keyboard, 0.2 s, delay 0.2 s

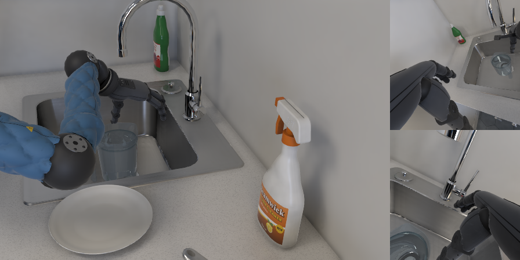R -132 533 986, 5 96 28, 94 -14 30, 96, tips 17 -13 122, 29 106 123, 6 109 124, -18 107 121. L -518 291 920, 0 100 0, -44 0 -90, 96, tips 17 13 122, 29 -106 123, 6 -107 125, -18 -107 121. Camera 772, 2 51 86, 100 -3 0

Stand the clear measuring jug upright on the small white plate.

R> a20 f20 w20 k5 e5 j3
